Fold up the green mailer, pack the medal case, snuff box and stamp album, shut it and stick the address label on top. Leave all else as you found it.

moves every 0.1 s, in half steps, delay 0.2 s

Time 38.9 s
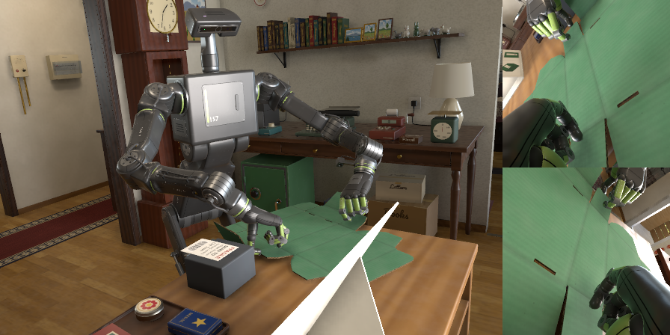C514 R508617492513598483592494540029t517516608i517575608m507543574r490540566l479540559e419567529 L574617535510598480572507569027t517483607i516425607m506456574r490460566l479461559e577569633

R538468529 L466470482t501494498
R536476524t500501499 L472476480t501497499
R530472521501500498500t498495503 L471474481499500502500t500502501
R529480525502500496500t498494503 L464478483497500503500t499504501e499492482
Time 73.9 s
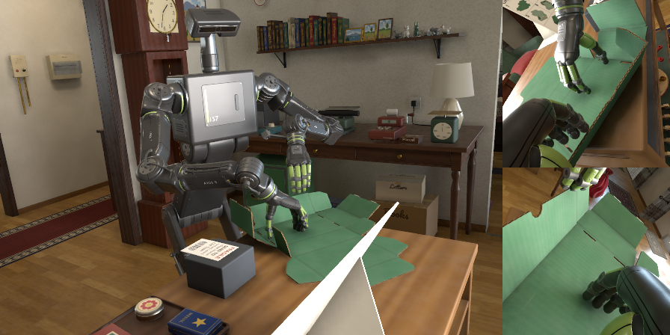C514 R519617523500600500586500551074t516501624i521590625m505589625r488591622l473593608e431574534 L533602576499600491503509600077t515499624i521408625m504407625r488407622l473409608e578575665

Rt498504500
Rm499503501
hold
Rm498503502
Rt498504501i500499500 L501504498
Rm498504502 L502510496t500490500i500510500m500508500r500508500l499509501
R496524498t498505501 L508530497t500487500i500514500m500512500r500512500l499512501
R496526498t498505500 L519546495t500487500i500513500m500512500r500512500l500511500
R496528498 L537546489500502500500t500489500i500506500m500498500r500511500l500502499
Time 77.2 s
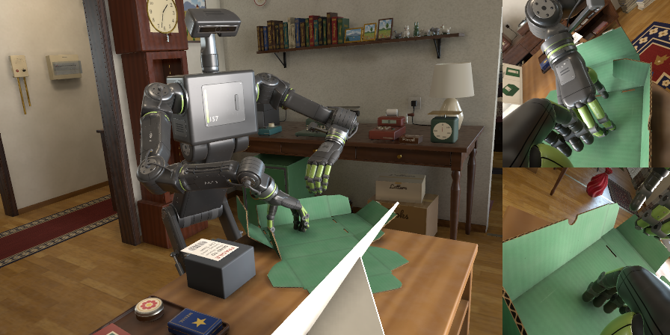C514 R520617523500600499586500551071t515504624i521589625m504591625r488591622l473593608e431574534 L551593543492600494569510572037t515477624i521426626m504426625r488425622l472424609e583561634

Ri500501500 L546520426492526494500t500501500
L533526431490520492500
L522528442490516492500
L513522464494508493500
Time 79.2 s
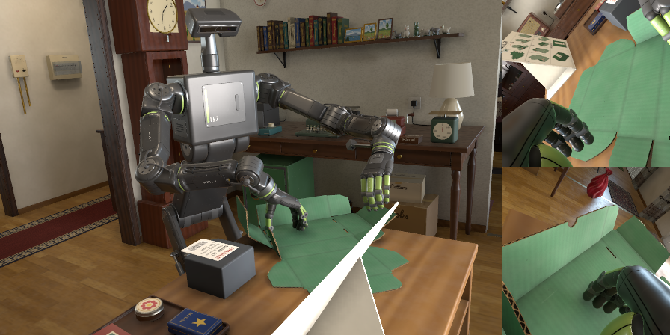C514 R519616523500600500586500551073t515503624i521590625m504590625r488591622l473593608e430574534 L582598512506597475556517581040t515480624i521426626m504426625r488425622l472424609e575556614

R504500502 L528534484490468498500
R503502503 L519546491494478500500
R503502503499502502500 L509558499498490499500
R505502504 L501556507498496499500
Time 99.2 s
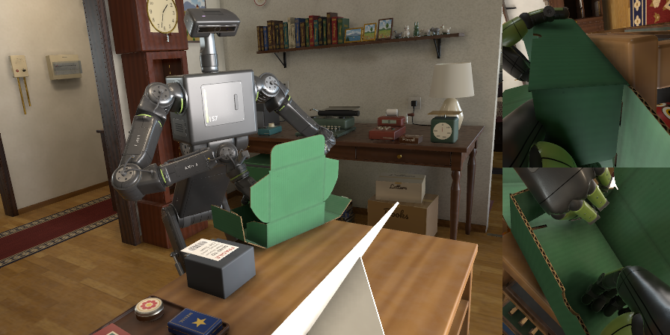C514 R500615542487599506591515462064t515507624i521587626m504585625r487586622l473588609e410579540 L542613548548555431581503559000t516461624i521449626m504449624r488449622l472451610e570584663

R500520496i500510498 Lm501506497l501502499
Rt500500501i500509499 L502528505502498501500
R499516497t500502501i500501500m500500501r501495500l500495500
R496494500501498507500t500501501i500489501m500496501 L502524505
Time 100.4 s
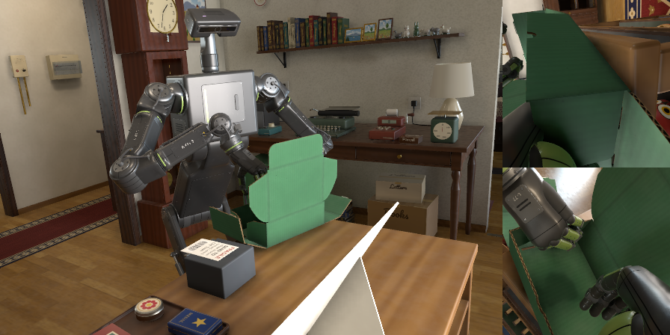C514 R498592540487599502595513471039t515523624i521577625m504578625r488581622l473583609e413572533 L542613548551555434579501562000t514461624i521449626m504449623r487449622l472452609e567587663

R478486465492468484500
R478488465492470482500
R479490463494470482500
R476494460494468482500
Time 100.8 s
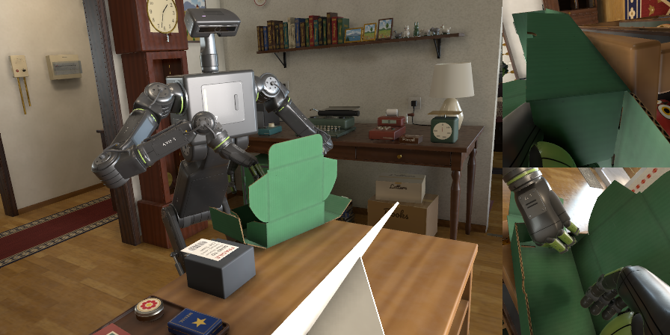C514 R494587532499600494600500495052t515513624i521580625m504580625r488581622l473583609e401566533 L542613548551555434579501562000t514461624i521449626m504449623r487449622l472452609e567587663

R473498456495468481500
R470502448498470480500
R466506442500470478500
R462510436502470479500
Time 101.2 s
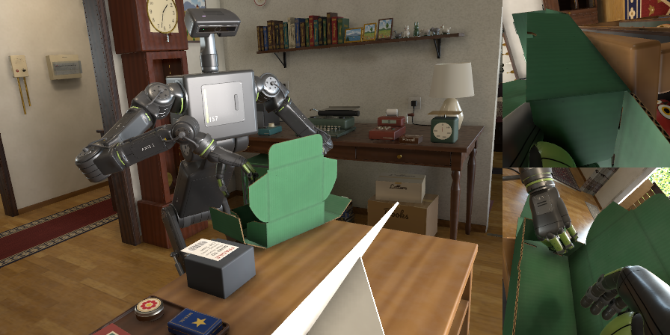C514 R489585523515599492597487519052t515513624i521580625m504580625r488581622l473583609e389562535 L542613548551555434579501562000t514461624i521449626m504449623r487449622l472452609e567587663

R459514433503470477500
R457518432503472477500
R458522435504474476500
R466526442507476473500
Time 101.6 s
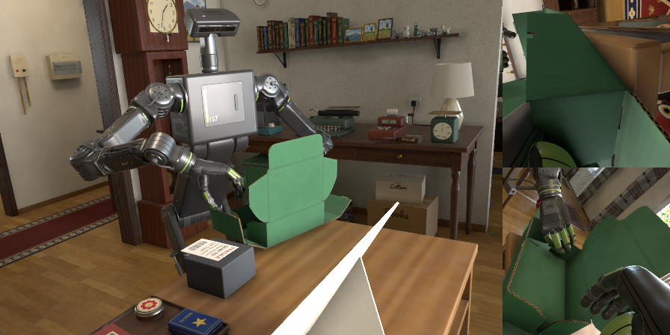C514 R480587509532595499587471539052t515513624i521580625m504580625r488581622l473583609e384561538 L542613548551555434579501562000t514461624i521449626m504449623r487449622l472452609e567587663

R472532454510480472500
R483542473512488470500
R495552491516496472500
R502558501520500472500
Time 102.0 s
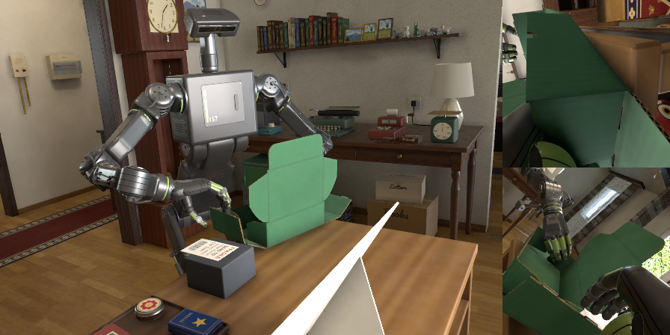C514 R473593498551585512572451549052t515513624i521580625m504580625r488581622l473583609e390567538 L542613548551555434579501562000t514461624i521449626m504449623r487449622l472452609e567587663

R507550505520500472500
R521524517516500478500
R538496529510500487500e504516512
R545484536508500490500
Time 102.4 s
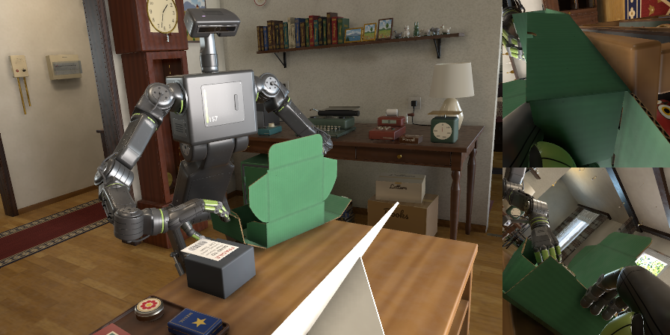C514 R474603499568570524558429540052t515513624i521580625m504580625r488581622l473583609e399575540 L542613548551555434579501562000t514461624i521449626m504449623r487449622l472452609e567587663

R545486538508500492500
R547492537506498490500
R547500537508498486500i501500500
R550504536508498486500
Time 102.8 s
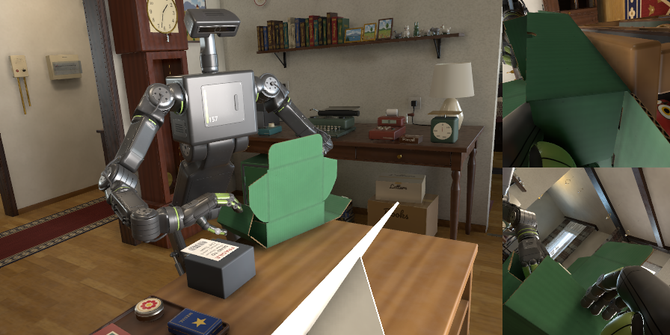C514 R484599506573563528552423536052t515513624i521580625m504580625r488581622l473583609e400579543 L542613548551555434579501562000t514461624i521449626m504449623r487449622l472452609e567587663

R548504535505498487500
R544500536500500489500
R534496532496504494500e496512516
R520496519
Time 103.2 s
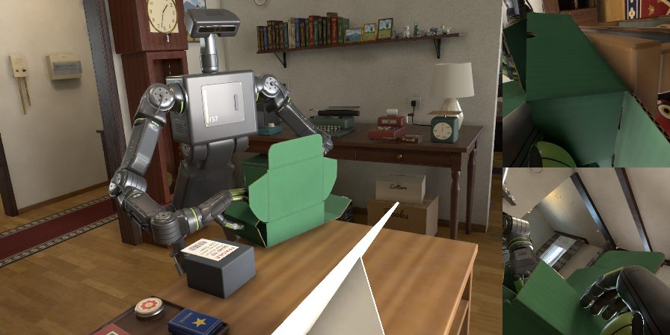C514 R494599514578553532544416533053t515512624i521580625m504580625r488581622l473583609e406585547 L542613548551555434579501562000t514461624i521449626m504449623r487449622l472452609e567587663

R508500508498502499500t500501500
Rt501502500
hold
Rt501501500i499494500m500494500r500494500l500493500
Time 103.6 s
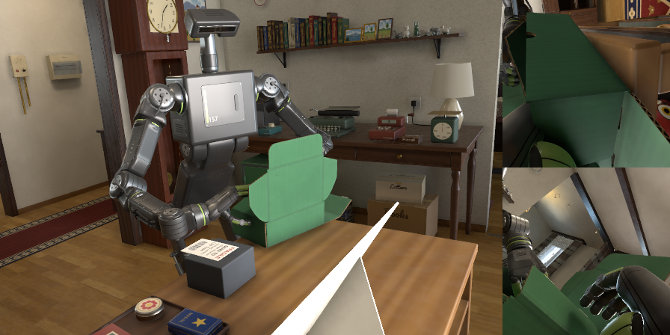C514 R498598517580553529543416534053t514512624i522580625m504580625r488581622l473583609e405586549 L542613548551555434579501562000t514461624i521449626m504449623r487449622l472452609e567587663

R506504502491504505500i499488500m500488500r500488500l500487500
R509508504479508513500i500488500m500488500r500488500l500487500
R508508506473510517500t500501500i500488500m500488500r500488500l500488500
R508510506471512518500i500491500m500492500r500491500
R507510503469514517500t500508500i500499499m500502500r500497500l500499500
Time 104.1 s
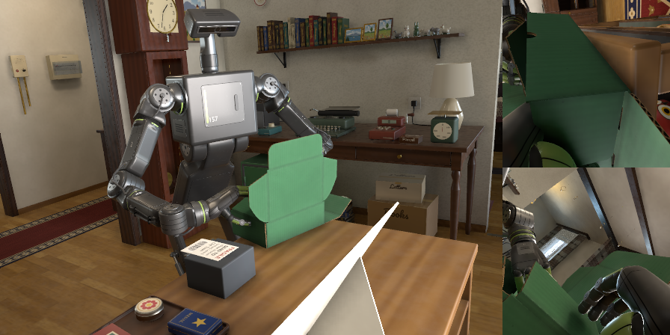C514 R498599517578558522548421539043t516512624i521570625m504570625r488570622l473571609e403586549 L542613548551556434579501562000t514461624i521449626m504449623r487449622l472452609e567587663

R506512502470512516500t500509500
R505512504470512516500t500512499i500498499m500500499r500497500l500497500
R507512505467512517500t500507499i500494499e470478494
R507514503467510517500e474476489
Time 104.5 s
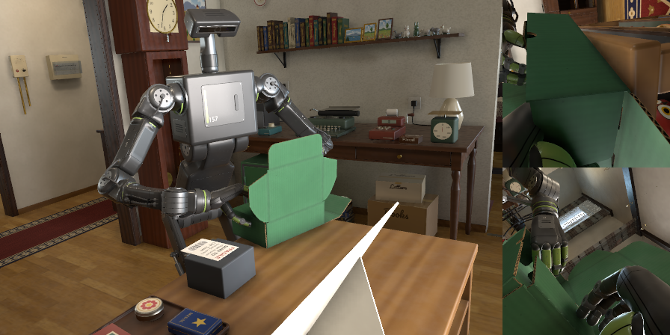C514 R499601517570571501561439550035t516517624i521566625m504567625r488564622l473566609e396583550 L542613548551556435578500562000t514461624i521449626m504449623r487449622l472452609e567587663

R506516502468506515500t500504500i500494499m500497500r500498500l500498500
R506518502468506515500t500504500r500498500l500498500
R504518502466508514500t500504500r500498500
R502518501468508510500t500505500i500497500m500498500r500497500l500498500
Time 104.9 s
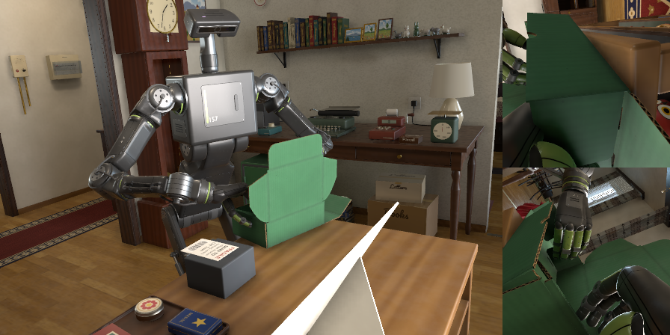C514 R500603516561576477571460558026t515522624i521562624m504563624r488560622l473562609e390579548 L542613548551556435578500562000t514461624i521449626m504449623r487449622l472452609e567587663

R501518498468508508500t500506499i500496500m500497500l500498500
R499518497471508507500t501506499i500494499m500497500r500498500l500497500
R497520497471508507500t501506499i499492498m500497500r500498500
R496524494470506509500t501506499i499491498
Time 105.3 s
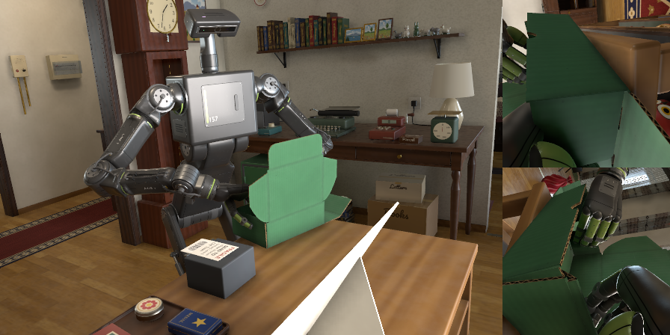C514 R500606516553572455577481561020t515526624i521561625m504560625r488557622l473559609e388577548 L542613548551556435578500562000t514461624i521449626m504449623r487449622l472452609e567587663

R497526492470506509500t501507498i500490497m500498499
R496528490475506509500
R495530487478506510500t502508498i500489496
R495528485485504509500t502509499i500489497m500499500
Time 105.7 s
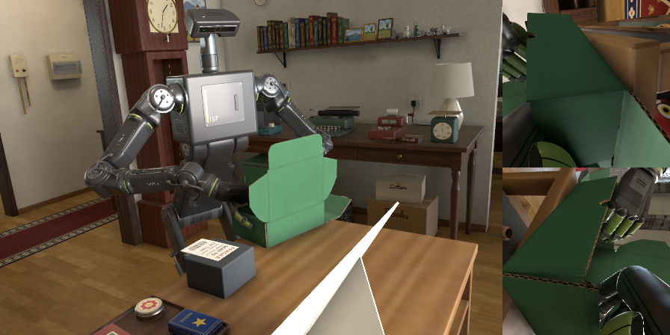C514 R500606516548562438580497560016t515528623i520561625m505557624r488555622l473557609e387579551 L543613548551555435578500562000t514461624i521449626m504449623r487449622l472452609e567587663

R495526485495504507500t502512497i500491498
Rt502514496i500490497m500499499 L501522503
Rt502514496i500489497
Rt502515495i500488496m500498499
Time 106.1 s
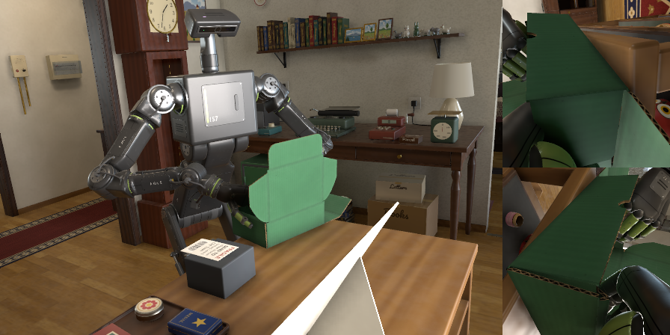C514 R500607516545556431581506558015t515529623i521560625m505556624r488555622l473557609e387582554 L543613548552555435578500562000t514461624i521449626m504449623r487449622l472452609e567587662

R495532485t502516495i500487496
R495548485t502517495
R495558485
R493562486t504519494i500486496m500497499
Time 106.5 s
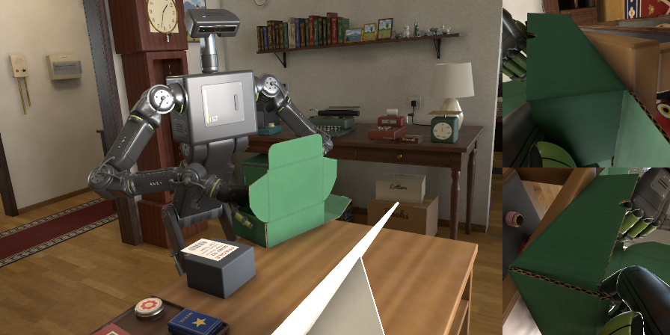C514 R500607516545556430582505558014t514530623i521560625m504556623r488555622l473557609e387582554 L543613548552555435578500562000t514461624i521449626m504449623r487449622l472452609e567587662

R493556486
Rt506521493i499484495m500495499
Rt507522492i499483494m500494498
hold
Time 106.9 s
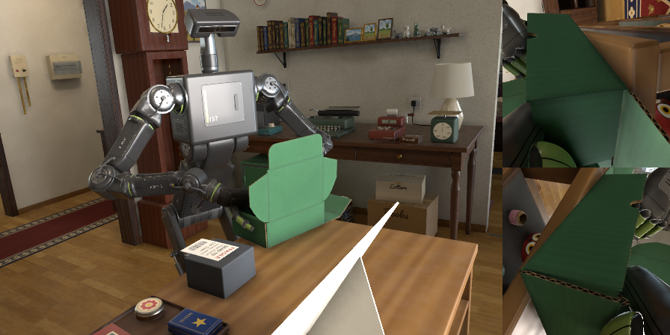C514 R500610516546554430582505557015t511530623i521562625m504558624r488555622l473557609e388583554 L543613548552555435578500562000t514461624i521449626m504449623r487449622l472452609e567587662

Rt508524491i501482493
R492548488
Rt508526490i501481493m501493497
hold
Rt508528489i501480493m501492497
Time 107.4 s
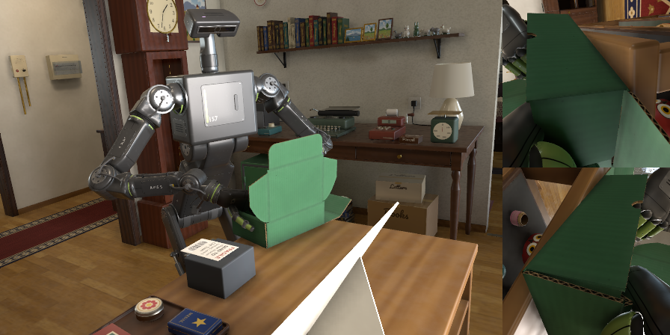C514 R500610516546554430582505558015t510530622i519562625m503558624r488555622l473557609e388582554 L543613548552555435578500562000t514461624i521449626m504449623r487449622l472452609e567587662

hold
hold
Rt499496500i499500500m499500500
Rt499493500
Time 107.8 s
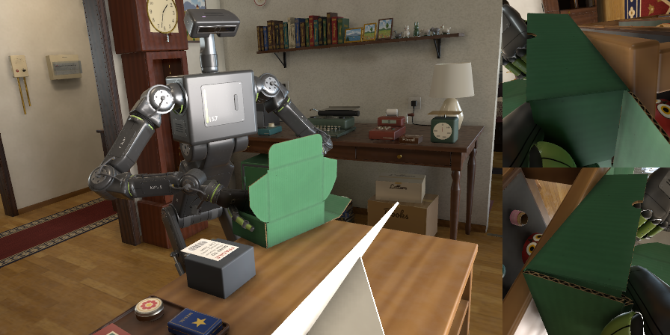C514 R500610515547554430582504558015t510530622i521562625m504558624r488555622l473557609e388583554 L543613548552555435578500562000t514461624i521449626m504449623r487449622l472452609e567587662

Rt499492501
Rm501497499
R494532489t500499501i501495499
Rt502506500
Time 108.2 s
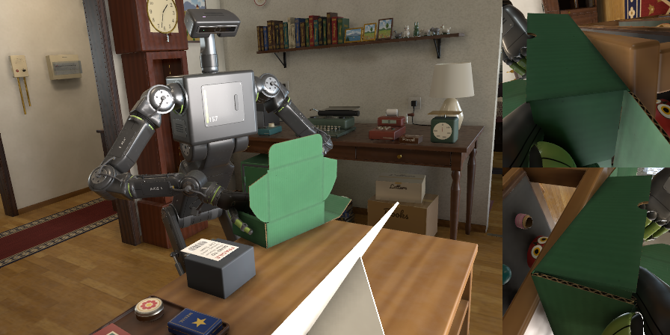C514 R500612515546556431581505558026t508523623i519567626m502562625r487556622l473557609e388582554 L543613548551555435578501562000t514461624i521449626m504449623r487449622l472452609e567587662

hold
hold
Lr501506497l501500500
hold
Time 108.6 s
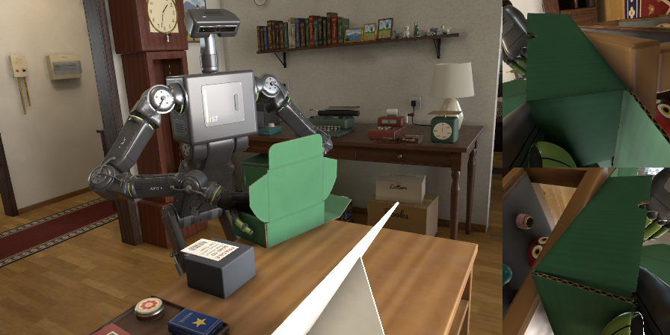C514 R500612515546557431581505558023t509526623i519567626m503562625r487556622l473557609e388582554 L543613548552555435578500562000t514461624i521449626m504449623r487449622l472452609e567587662

hold
R494534489t507511499i501491498m502496499r500501499l500503500
R494540489t508524493i501484495m502493497
R494542489t508533487i501478492m501490496
R493544491r501495498
R495546491r501496498
Rm501490496
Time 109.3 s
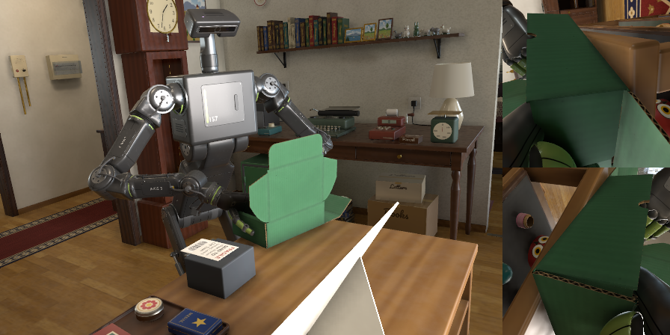C514 R500613515545557431581506558017t512532623i520565625m504562625r487558621l473560609e388582554 L543613548552555435578500562000t514461624i521449626m504449623r487449622l472452609e567587662

hold
R495546491
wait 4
Rt499490500r500497499
Rt498483499
hold
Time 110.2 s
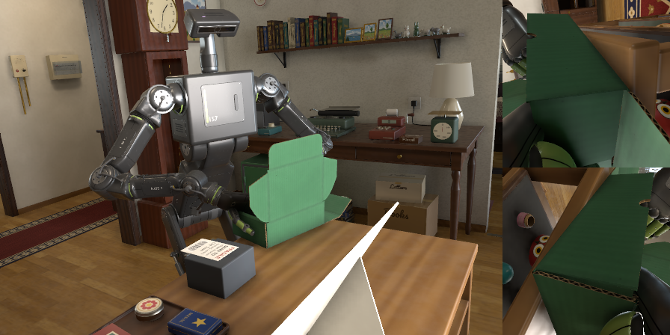C514 R499613515545557431582506557016t512532622i521565625m503561625r488557621l473560609e388583554 L543613548552555435578500562000t514461624i521449626m504449623r487449622l472452609e567587662

Rt499490499
Rt500495501
Rt501497501
hold
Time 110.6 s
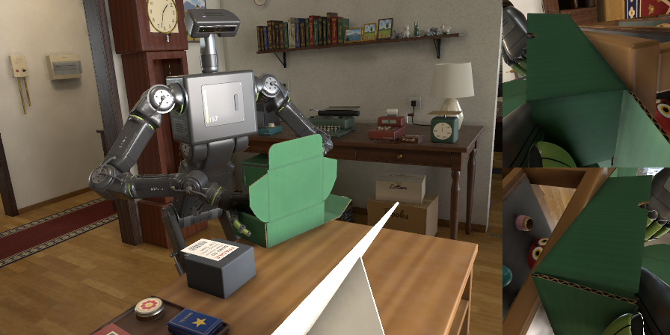C514 R500613515546558432581505559029t509516621i521562625m504558624r488555620l473560609e388582553 L543613548552555435578500562000t514461624i521449626m504449623r487449622l472452609e567587662

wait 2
Rt505508501i500499500m500501501r500503501l499499500
R490546487t506522499i500493498m501498500r500501501
Rt506534493i500485495m501494498r500499500l500499500
Rt504532490i500481493m501491496r500497499
Rt503523492r500497499
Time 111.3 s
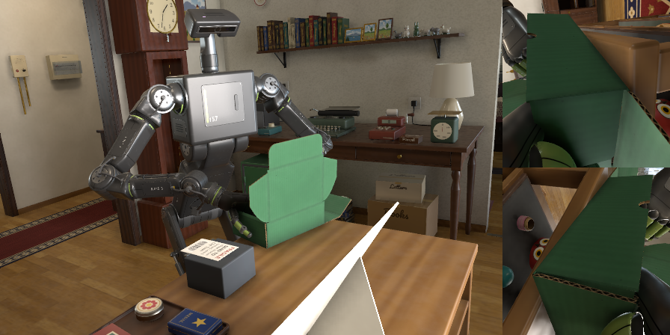C514 R500613515545558432581505559021t514526623i520563625m504560625r488556621l472559609e388582553 L543613548552555435578500562000t514461624i521449626m504449623r487449622l472452609e567587662

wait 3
R493546491t503519493i499484494m500492497
Rt503517494i499485494m500493497
Rt503516495i500486495
Rt503515495
Ri500487495
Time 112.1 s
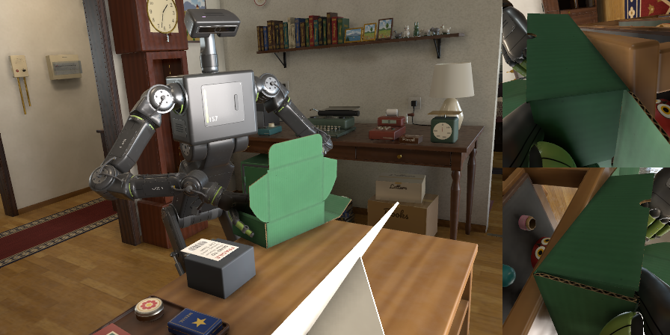C514 R500613515544559432581506558015t514531622i520562625m504559624r487556621l473559609e389582553 L543613548552555435578500562000t514461624i521449626m504449623r487449622l472452609e567587662

hold
Rt503514496m501494498
Rt500498500
Rt499495500
R493544491t499494500
hold
Rt501499501
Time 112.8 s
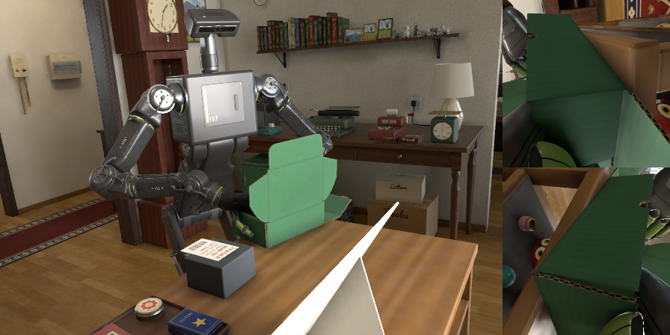C514 R500614515544559433581506558018t514528622i520561624m504559624r487555621l473559609e389582553 L543613548552555435578500562000t514461624i521449626m504449623r487449622l472452609e567587662

Rt502504501
hold
hold
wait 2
Rt502511499i501497500m500499500r500501500
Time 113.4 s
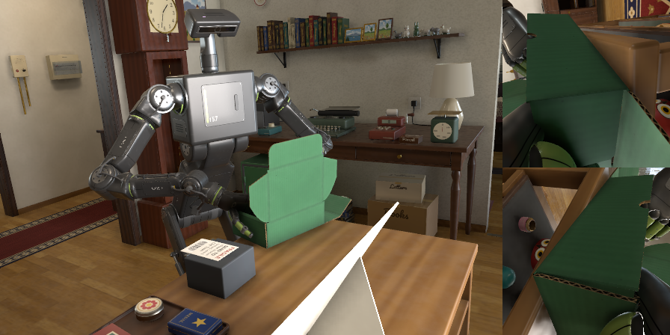C514 R500614515545559433581506559019t514526623i520561624m504559624r488555621l473559609e389582553 L543613548552555435578500562000t514461624i521449626m504449623r487449622l472452609e567587662

Rt503524493i501490497m500495498r500499500
Rt505533487i500484494m500492496r501497499
R493546491
hold
R494544493t504528488r500497499
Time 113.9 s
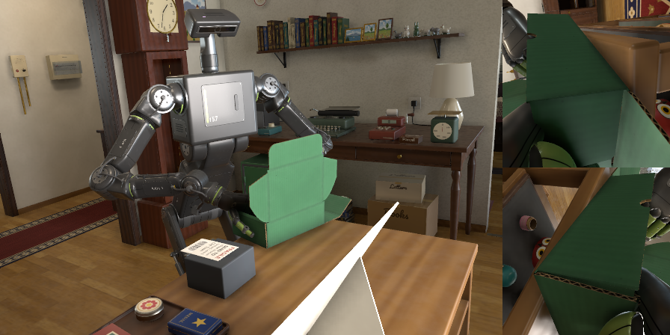C514 R499614515543560432581507558013t514532622i520561625m504559624r488556621l473559609e389582553 L543613548552555435578500562000t514461624i521449626m504449623r487449622l472452609e567587662

hold
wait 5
Rt498490500
Rt497484500
Ri501485494
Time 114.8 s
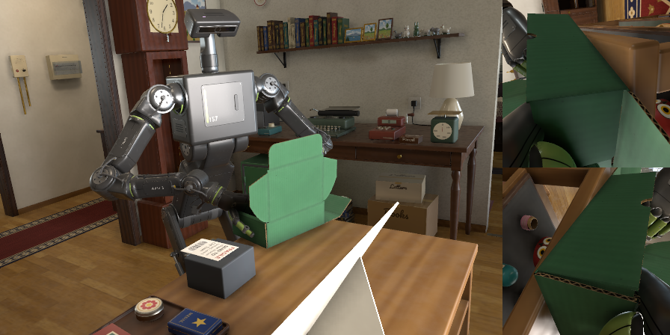C514 R499614515543560432582507557013t514532622i519561624m504559624r487556621l473559609e389583553 L543613548552555435578500562000t514461624i521449626m504449623r487449622l472452609e567587662

hold
Rt501496499
Rt501498500
hold
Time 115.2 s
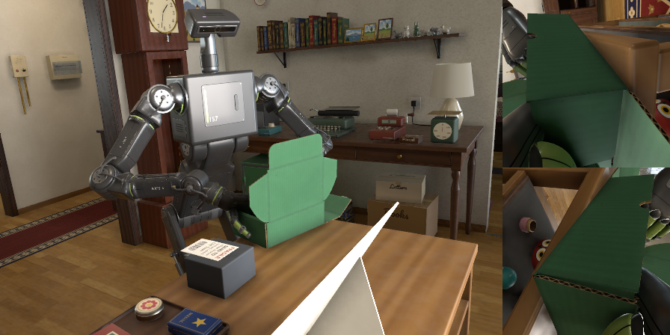C514 R500614515544560433581506558026t511517622i521559624m504557623r488554621l473559609e389582553 L543613548552555435578500562000t514461624i521449626m504449623r487449622l472452609e567587662

hold
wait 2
R491534490501502503500t504513501i500499500m500500501r500501501
R490524492510502506500t505527496i500492497m500497499r500499500
R492512492512504507500t506536490i499486494m501493497r500498499
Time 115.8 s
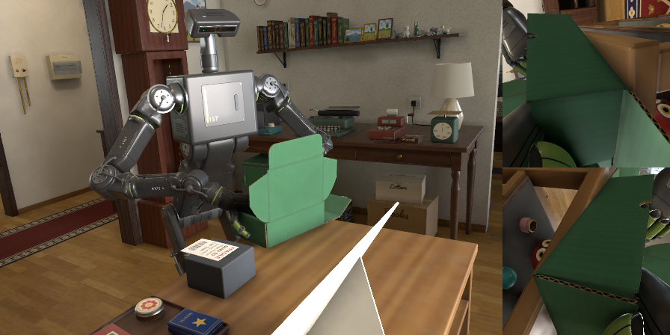C514 R500614516543561434581506559027t512515622i521559624m504557623r488554621l473559609e389582553 L543613548552555435578500562000t514461624i521449626m504449623r487449622l472452609e567587662

R494500493514502508500t503524492i499483493m501491496r501496498
R495496496514500508500t502523492i499479492m501486495r501494498l500495500
R494492498512502507500t502523492m500485495r501495498l500494500
R494494498508502506500t502525491i502479493m500484495l500493500
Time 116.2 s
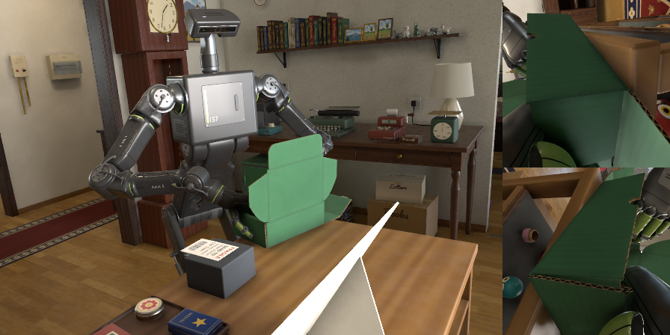C514 R499614516539571441580505559011t515532622i519558624m504557624r488555621l473559609e390580549 L542613548551555435578500562000t514461624i521449626m504449623r487449622l472452609e567587663

R496496494505502504500t502526490i503480492m501485494r500495498
hold
R497502492502502501500
Rt501528489i498483492
